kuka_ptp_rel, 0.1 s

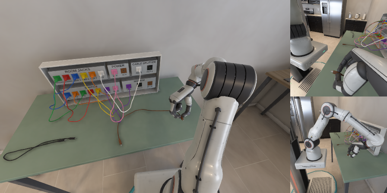R joints 23 28 95 -24 125 -158, 423 -103 71, -50 -5 -87, -12 99 2, 0, tips 25 52 154, 26 78 156, 9 64 89, -14 61 79, -31 60 72. Torso joints 390. Base. Camera 23 148 660, 71 -7 -70, -10 -100 0

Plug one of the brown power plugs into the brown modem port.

PTP_REL {A1 1.13, A2 0.46, A3 -0.83, A4 -0.26, A5 0.52, A6 -0.10}
SET_thumb({thumb_x 0.0, thumb_y -1.0, thumb_z 0.5})
SET_index({index_x 0.0, index_y 1.0, index_z 1.0})
